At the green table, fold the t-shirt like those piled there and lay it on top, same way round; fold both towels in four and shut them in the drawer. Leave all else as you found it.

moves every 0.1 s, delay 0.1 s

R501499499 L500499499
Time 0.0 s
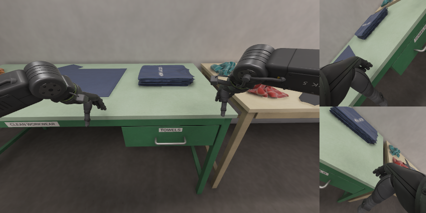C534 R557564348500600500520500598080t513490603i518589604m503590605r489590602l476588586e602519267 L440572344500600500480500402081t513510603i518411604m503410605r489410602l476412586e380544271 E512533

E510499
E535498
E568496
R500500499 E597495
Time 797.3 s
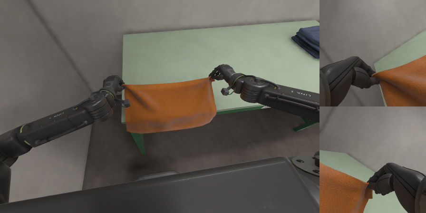C557 R562607361472583548487447584000t514539604i519544606m504541605r489538602l477540592e625558267 L458606346513583554513553416000t515467605i518458606m504458606r489462602l477460592e389584263 E491557

B533500500
B523500500
B512500500
hold
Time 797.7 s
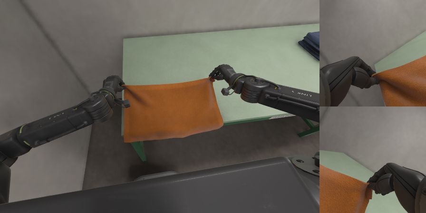C557 R562606361472583548487447584000t514539604i519544606m504541605r489538602l477540592e625557266 L458606345513583554513553416000t515467605i518458606m504458606r489462602l477460592e390584262 E491557

hold
hold
hold
hold
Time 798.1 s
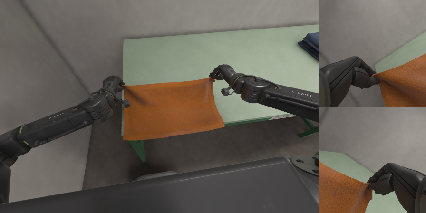C557 R562606362472583548487447584000t514539604i519544606m504541605r489538602l477540592e625558268 L458606346513583554513553416000t515467605i518458606m504458606r489462602l477460592e389584264 E491557

hold
hold
hold
hold
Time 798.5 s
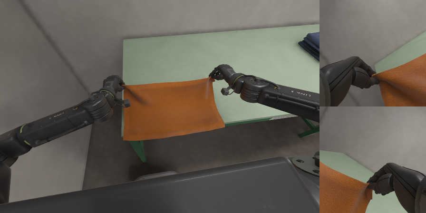C557 R562606362472583548487447584000t514539604i519544606m504541605r489538602l477540592e625558268 L458606346513583554513553416000t515467605i518458606m504458606r489462602l477460592e390584264 E491557

R500504502 L499504502
R499509505499500500500 L499509505499500500500
R499513507 L499513507
R500514507 L499515508
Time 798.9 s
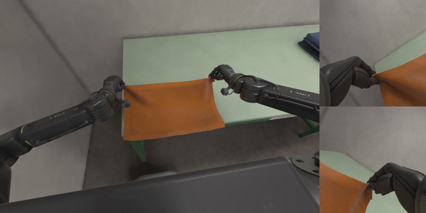C557 R562607362471583548487447584000t514539604i519544606m504541605r489538602l477540592e625559268 L458607346513583554513553416000t515467605i518458606m504458606r489462602l477460592e390584264 E491557

R500514507499500499500 L499515508499500499500
R500514507498501499500 L499515508498500499500
R500514507 L499514508
R500514507 L498514508
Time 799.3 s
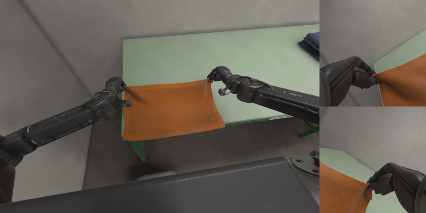C557 R562612365472584547487449585000t514539604i519544606m504541605r489538602l477540592e623562270 L458612349513584553513551415000t515467605i518458606m504458606r489462602l477460592e391586264 E491557

R500510505 L498510505499500500500
L499506502
hold
hold
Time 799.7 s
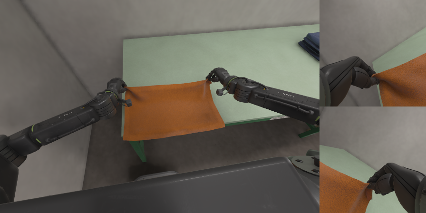C557 R562616367472584546487450585000t514539604i519544606m504541605r489538602l477540592e622565272 L458616351513585552513550414000t515467605i518458606m504457606r489462602l477460592e392587265 E491557

hold
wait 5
R499498504 L499498504
R498498509 L498498509
R497497513 L498497514
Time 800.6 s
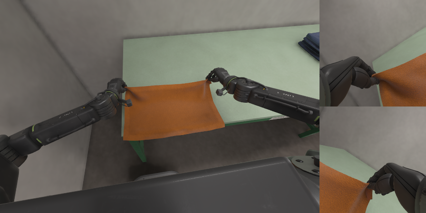C557 R562616367472584546487450585000t514539604i519544606m504541605r489538602l477540592e622565272 L458616352513585551513550414000t515467605i518458606m504457606r489462602l477460592e392587265 E491557

R497497515 L497497515
R497496516 L497497516e503495510
R497497515 L496497515
R497497515 L497497515
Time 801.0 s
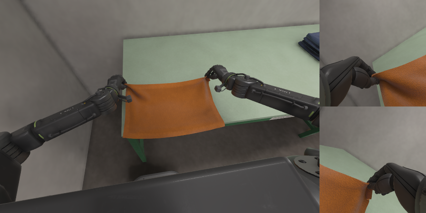C557 R562615372472584546487450585000t514539604i519544606m504541605r489538602l477540592e620567275 L457615356513585551513550414000t515467605i518458606m504457606r489462602l477460592e394587267 E491557

R497497515 L497497515
R497497515 L497497515
R497497515 L497497516
R497496516 L497497516
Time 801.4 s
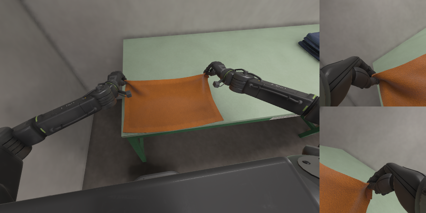C557 R561615377472585546487450585000t514539604i519544606m504541605r489538602l477540592e618568279 L456615361513585551513550414000t515467605i518458606m504457606r489462602l477460592e395585270 E491557

R497497515 L497497515
R498497510 L498498510
hold
L499498501
